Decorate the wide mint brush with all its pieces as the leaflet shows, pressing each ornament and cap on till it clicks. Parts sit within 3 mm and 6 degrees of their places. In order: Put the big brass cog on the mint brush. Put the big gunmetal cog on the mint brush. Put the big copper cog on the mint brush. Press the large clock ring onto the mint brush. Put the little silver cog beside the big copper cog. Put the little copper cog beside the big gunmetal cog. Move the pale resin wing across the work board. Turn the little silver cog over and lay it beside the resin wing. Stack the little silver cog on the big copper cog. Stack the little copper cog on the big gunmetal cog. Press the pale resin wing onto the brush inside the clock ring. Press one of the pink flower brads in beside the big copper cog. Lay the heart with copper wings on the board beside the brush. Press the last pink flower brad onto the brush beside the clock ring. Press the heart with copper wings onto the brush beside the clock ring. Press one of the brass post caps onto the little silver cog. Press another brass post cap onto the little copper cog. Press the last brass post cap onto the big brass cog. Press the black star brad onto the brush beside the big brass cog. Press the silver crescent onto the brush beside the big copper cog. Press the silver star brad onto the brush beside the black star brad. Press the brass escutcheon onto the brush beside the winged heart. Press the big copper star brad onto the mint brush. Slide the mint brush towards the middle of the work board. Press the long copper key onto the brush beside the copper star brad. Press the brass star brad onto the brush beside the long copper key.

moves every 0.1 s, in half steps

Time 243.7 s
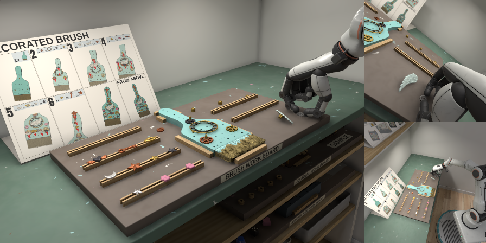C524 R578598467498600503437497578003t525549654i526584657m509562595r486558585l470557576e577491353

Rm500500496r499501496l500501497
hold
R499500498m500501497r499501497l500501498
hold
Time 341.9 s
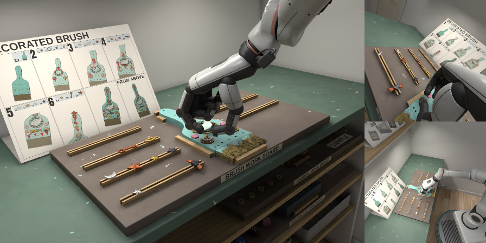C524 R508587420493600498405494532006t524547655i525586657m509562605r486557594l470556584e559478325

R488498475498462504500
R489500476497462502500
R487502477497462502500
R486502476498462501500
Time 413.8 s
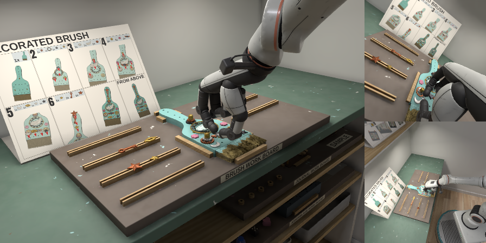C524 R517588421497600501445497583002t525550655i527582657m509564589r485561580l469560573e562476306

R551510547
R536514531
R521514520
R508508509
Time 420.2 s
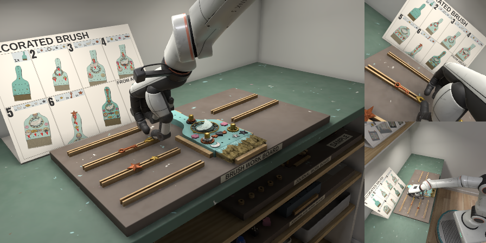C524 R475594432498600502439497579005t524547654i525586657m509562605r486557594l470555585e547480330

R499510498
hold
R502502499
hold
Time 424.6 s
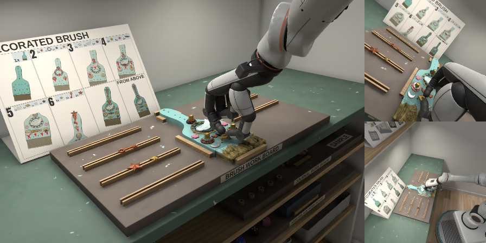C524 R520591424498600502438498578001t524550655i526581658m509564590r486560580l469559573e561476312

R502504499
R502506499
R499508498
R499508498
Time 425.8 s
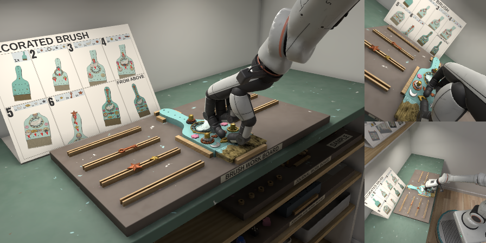C524 R520593424498600502438497578002t525549655i526580657m509564590r486560580l469559573e560476313

R500522500
R499524498
hold
hold
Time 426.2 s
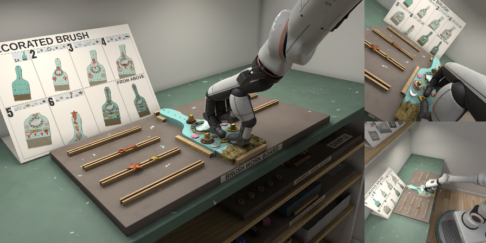C524 R520594424497600503438496578002t525549654i526580656m509564590r486560580l469559573e560476314

R502510499t501510496i502491496
R502498499t500504499i500497499
R500496500t500499500i500500499
R500494500t500498500i500501500
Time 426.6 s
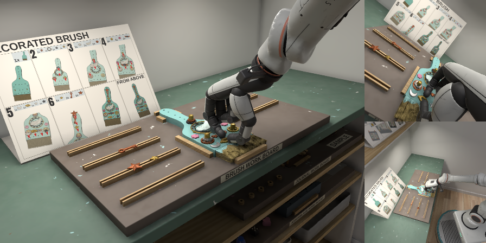C524 R520593424498600502437497578002t525549655i526580657m509564590r486560580l469559573e560476313

R500486500i500502500
R498478497t500500499m500499502r500499501l500499501
R486470493t500495500i499508500m500499507r500500505l501497504
R468468485t500492500i499510500m500499508r500498505l501496505
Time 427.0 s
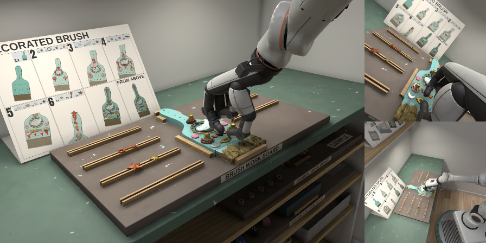C524 R519589423498600502437497578005t525547654i526583657m509563592r486559581l469558574e561476311

R444472475t500494500m500500509r500498510l501498507
R424480467500502500500i499504500m500499508l501499505
R414492462m500499507r500499506l501499504
R411498461m500500503r500500503l501500502
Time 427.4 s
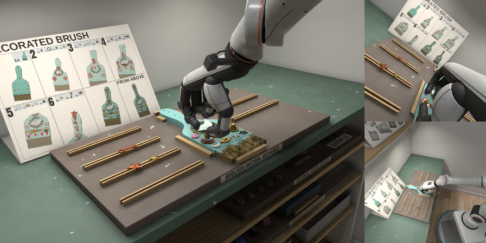C524 R504585417498600502438497579015t525541654i524592657m509562603r486557591l470555581e561476306

R411502461m500500502r500500503l500500502
R414504462l500500502
R413508460l500500502
R415510464499502503500
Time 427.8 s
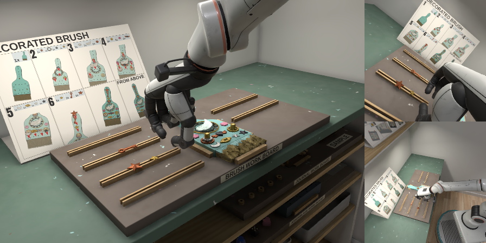C524 R485586409499600502438498579015t525541654i524592657m509562605r486557594l470555584e560476308

R425512469
R439512474
R459512479
R477510487
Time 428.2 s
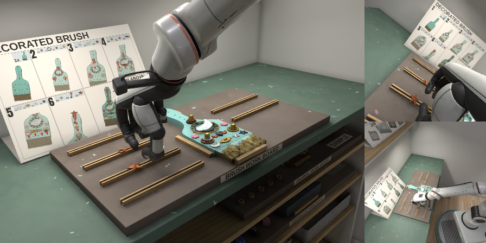C524 R471589403499600502439498579015t525541654i524592657m509562605r486557594l470555584e557476311

R488506493
hold
hold
hold
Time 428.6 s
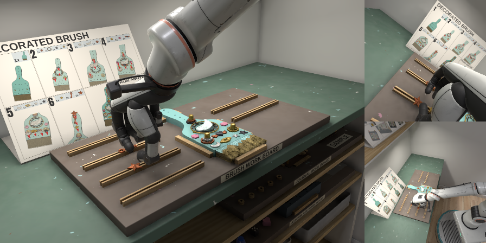C524 R470590403498600502439497579015t525541654i524592657m509562605r486557594l470555584e556476312

R499506498
R497514495
R494518495
R494516495
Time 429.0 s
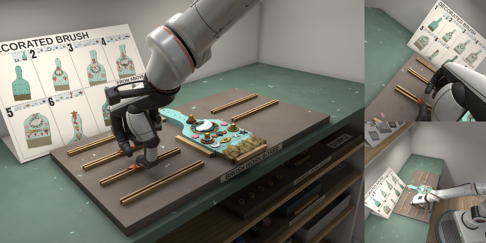C524 R469593402498600502439497579015t525541654i524592657m509562605r486557594l470555584e555476313

R498514497
R501512497
hold
R500502500
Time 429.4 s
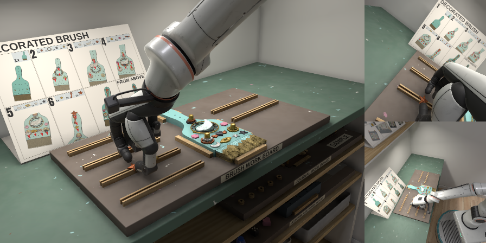C524 R468595401498600502439497579015t525541654i524592657m509562605r486557594l470555584e554476314

hold
R503500501500502500500t500505500i501495500
hold
Ri501495500
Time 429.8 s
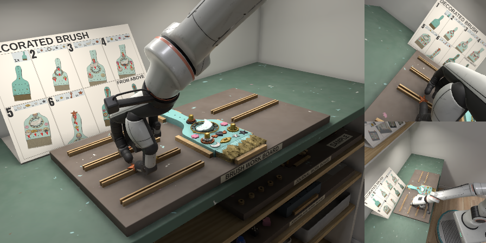C524 R469595401498600502440497580009t525544654i525588657m509562605r486557594l470555584e554476314

Rt500498500i501495500
R500500500i500498500
Rt500502499i500496498m500500499r500500498l500501499
Rt501508497i501492495m500500496r500500496l501501497
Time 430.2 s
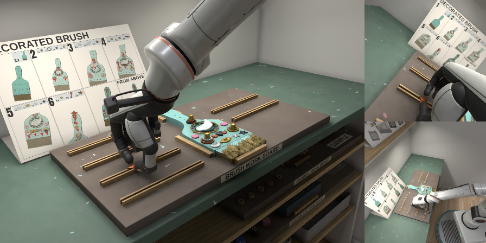C524 R468595402498600502439497580009t525543654i525586657m509562605r486557594l470555584e554477314

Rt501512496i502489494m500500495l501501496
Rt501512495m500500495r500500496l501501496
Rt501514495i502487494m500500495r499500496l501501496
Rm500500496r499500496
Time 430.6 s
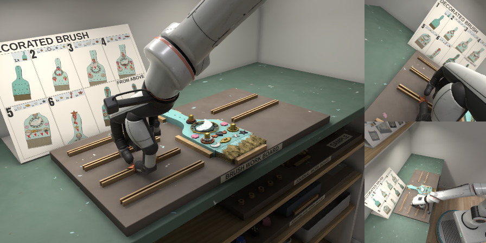C524 R468595401498600502440497580009t525544655i525586657m509562599r486557588l470557579e554477314

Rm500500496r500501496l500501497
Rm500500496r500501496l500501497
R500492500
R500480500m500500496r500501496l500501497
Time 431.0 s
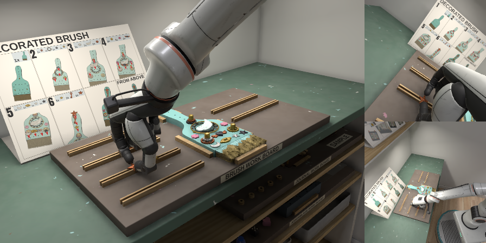C524 R468595401498600502440498580009t524544655i525586657m509562593r486558584l470558575e554476314

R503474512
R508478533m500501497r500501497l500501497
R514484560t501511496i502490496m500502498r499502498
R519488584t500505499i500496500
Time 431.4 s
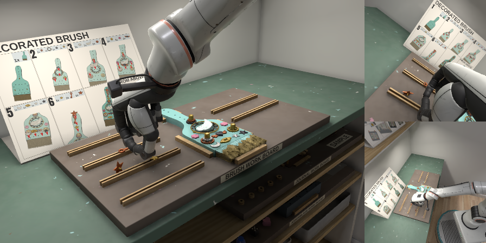C524 R470590409498600502439497580000t525556650i527574651m509563590r486559580l469559572e554477316

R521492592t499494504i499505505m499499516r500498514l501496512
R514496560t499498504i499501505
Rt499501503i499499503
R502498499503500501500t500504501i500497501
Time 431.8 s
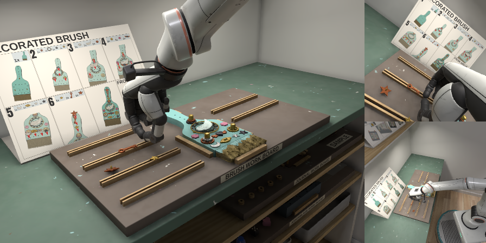C524 R473590421498600501439498579000t524554654i526576657m509561604r486557593l470555584e550478323

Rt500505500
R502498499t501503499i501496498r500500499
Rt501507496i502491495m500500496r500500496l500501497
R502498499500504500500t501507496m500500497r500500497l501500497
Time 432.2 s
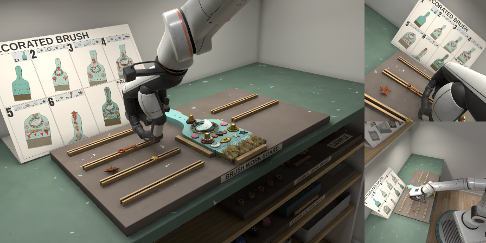C524 R473589421498600502439497579000t525558654i527574657m509562604r486557593l470555584e550478322

R501496497501514504500t500499498i500501497l501500499
R499496496502522506500t500488501i499514500m500500502r500500502l500500502
R499496491505526507500t500481501i498520500m500500503r500500503
R496494491505526507500i498518502m500500503l500500502
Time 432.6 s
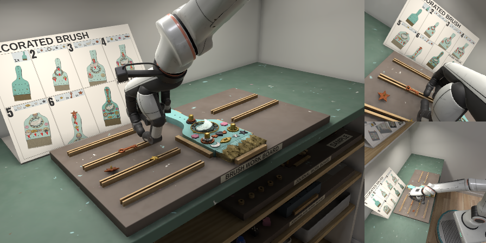C524 R472589421494600503452494587005t525548654i526586656m509562604r486557593l470556583e551478320

R494494487503524508500
R494496487502526506500
R494496485502528506500i499500500
R492496484505528507500t499501500i499499500
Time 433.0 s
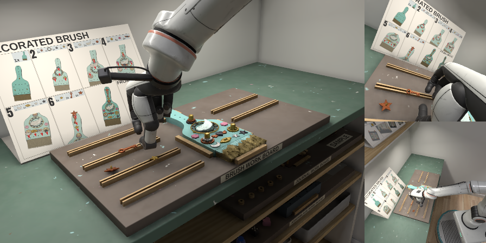C524 R471588418490599506470491595019t525538655i525595657m509562605r486557594l470555584e552477317

R490498482506530508500
R489500481504534509500t500501500
R489498481504536509500
R489500481504538509500
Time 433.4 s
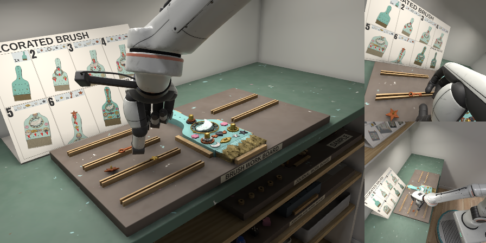C524 R468588415485598513495486599017t524539655i524594657m509562605r486557594l470555584e551477315

R488502479502538511500
R488502479502536511500
R488500479503536508500
R488502479501536509500
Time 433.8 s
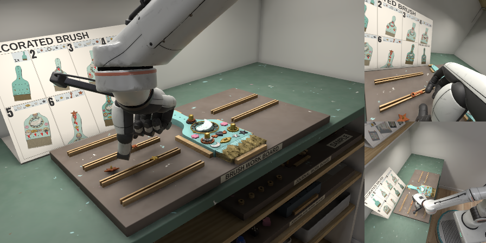C524 R466588411482596520524484596017t524539655i524594657m509561605r486557594l470555584e547478316

R488504479501536509500
R488504479502536511500
R487506477502536511500
R488506479501536509500
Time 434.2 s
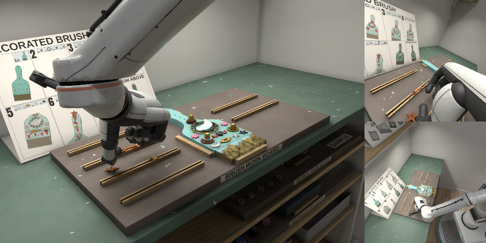C524 R463588407480594528550485585017t524539655i524594657m509561605r486557594l470555584e540479317

R488506479501536509500
R488506479501536509500
R488506479501536509500
R488508482501536509500
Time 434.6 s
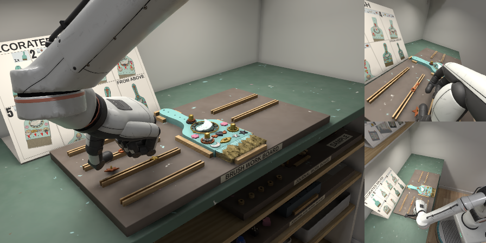C524 R460589402483592535572488568017t524539655i524594657m509561605r486557594l470555584e531482319

R488510482502536511500
R489510481502536511500
R492508484501536509500
R492510488501536509500
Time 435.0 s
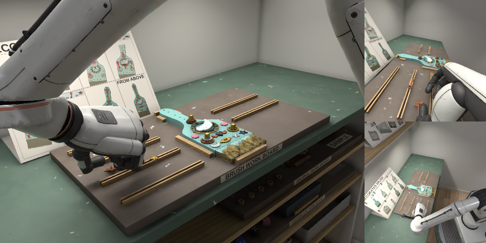C524 R458591399486590542589492545017t524539655i524594657m509561605r486557594l470555584e522486321

R495510493501528509500
R499508496502518506500
R502502499499510503500
hold
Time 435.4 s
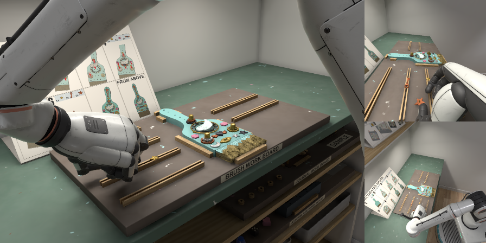C524 R457593398490589545595496530017t524539655i524594657m509561605r486557594l470555584e518489323

hold
R502498499500498500500
R502500499
R501506502
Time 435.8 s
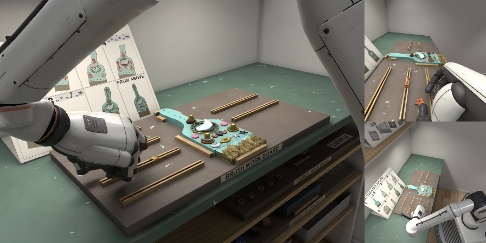C524 R457593398489589545595496530017t524539655i524594657m509561605r486557594l470555584e518489323

R502512506
R500516507
R502514506499500503500
R502510503
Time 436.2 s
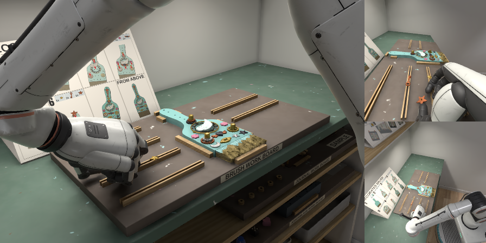C524 R456596399489589545595496530017t524539655i524594657m509561605r486557594l470555584e516490324

R501506502
R503506501
hold
hold
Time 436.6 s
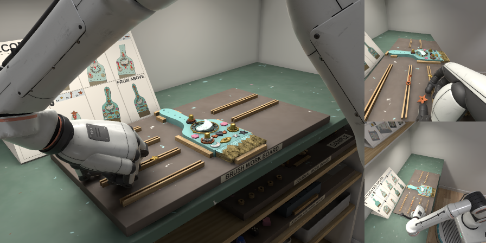C524 R456597400489589545595497531017t524539655i524594656m509561605r486557594l470555584e516491324

Rt500501500i500498500
Rt500504500i500495500
hold
Rt500504500i501495500
R502500499i501495500
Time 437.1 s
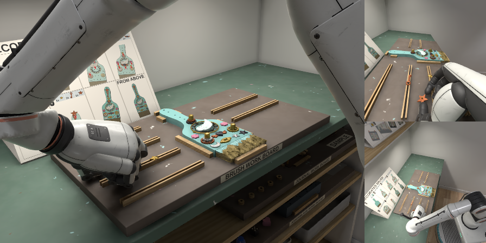C524 R457597400489589545595497531011t524544655i525589657m509561605r486557594l470555584e516491324

Rt500502500i501495500
Rt500498500i500499500
Rt500500499i500497498m500500498r500500498l500500499
Rt500501499m500500495r500500496l501500496
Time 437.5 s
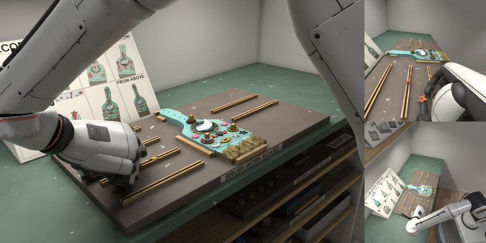C524 R457597400489589545595497531011t524543654i525588657m509561604r486557593l470555584e516491324

Rt500503499i500495498r500500496
Rm500500495r500500496l501501496
Rm500500496r500500496l501501496
Rm500500496r500500496
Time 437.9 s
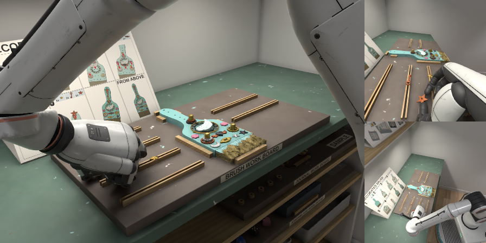C524 R457597400489589545595497531010t524543655i525587657m509562598r486557587l470556578e516491324

Rm500500496r499501496l500501497
R502498499m500501496l500501498
R502496499
R500494500i501497499r500502498l500501499
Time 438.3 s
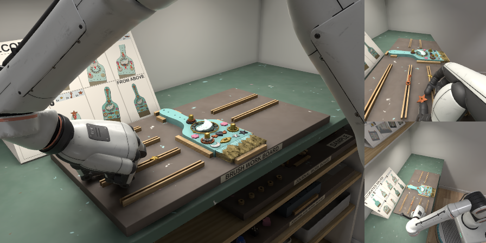C524 R456597400489589545595497531011t524543655i525587657m509562593r486558584l470557576e516491324

R500490500m500500501r500502499
Rm500500502r500501500l500500501
Ri500498499r500500502
R503498501m500500502l501499502
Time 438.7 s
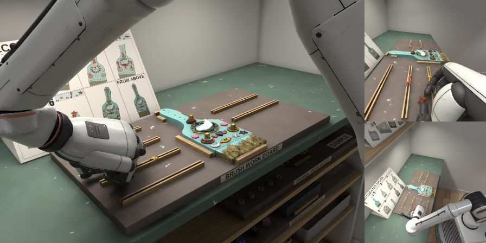C524 R456596400489589545595497531010t524543654i525587657m509562595r486559585l469558577e516490324

hold
hold
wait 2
R504498499
hold
